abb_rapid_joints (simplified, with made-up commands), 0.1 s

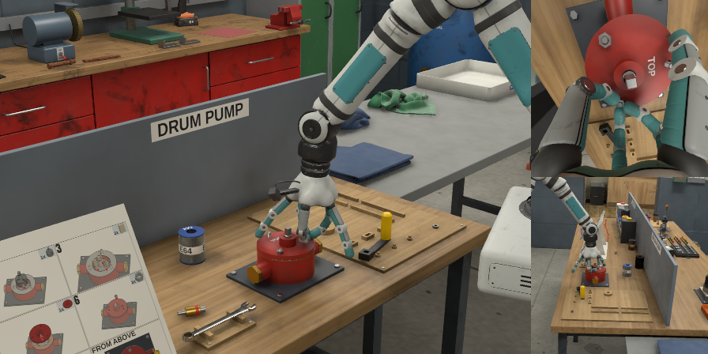R joints 1 27 116 4 33 81, 550 1 917, 8 3 -100, 9 -100 -2, 11, tips 0 -13 133, 98 -31 141, 8 11 133, -8 11 133, -98 -32 140. Torso joints 701. Base. Camera -1 1384 1613, 40 -85 -35, -91 -42 -1
MoveAbsJ [0.9,26.6,116.0,3.5,33.1,81.0], v10, fine, tool0;
g_MoveTo 10.8;
Set_thumb [0.0,-13.1,133.0];
Set_index [97.5,-31.2,140.7];
Set_middle [8.0,10.8,133.0];
Set_ring [-7.8,11.2,132.9];
Set_little [-98.1,-31.8,140.3];
Set_torso [700.9];
Set_base [0.0,0.0,0.0];

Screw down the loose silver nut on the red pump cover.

MoveAbsJ [1.7,27.1,115.1,6.0,34.7,56.3], v100, fine, tool0;
g_MoveTo 13.5;
Set_thumb [0.0,-14.2,132.9];
Set_index [98.0,-31.2,140.3];
Set_middle [8.9,11.8,133.0];
Set_ring [-8.5,12.8,132.9];
Set_little [-98.6,-32.0,139.9];
Set_base [0.0,0.1,0.0];
